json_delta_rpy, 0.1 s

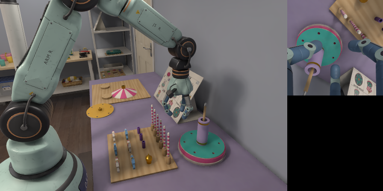R 481 19 242, -1 -1 -100, -20 98 0, 48, tips 0 -32 146, 28 16 146, -28 16 146. Base. Camera 186 -549 616, 24 87 -42, 96 -29 -5

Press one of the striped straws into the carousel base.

{"arm": {"position": {"x": -14.2, "y": -3.9, "z": -11.0}, "rotation": {"roll": 0.5, "pitch": -0.3, "yaw": -0.4}}}
